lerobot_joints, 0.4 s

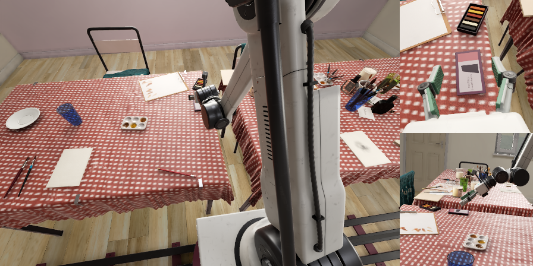R joints -10 40 160 -10 41 13, 737 102 69, 76 3 -65, 3 -100 0, 88. Torso joints 253. Camera 53 191 670, 59 -8 -80, -13 -99 0
{"j1.pos": -10.5, "j2.pos": 40.0, "j3.pos": 160.3, "j4.pos": -9.7, "j5.pos": 41.4, "j6.pos": 12.9, "grip.pos": 70, "t1.pos": 252.9}

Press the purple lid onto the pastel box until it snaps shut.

{"j1.pos": -11.2, "j2.pos": 40.6, "j3.pos": 160.7, "j4.pos": -12.9, "j5.pos": 41.7, "j6.pos": 17.0, "grip.pos": 70, "t1.pos": 252.9}
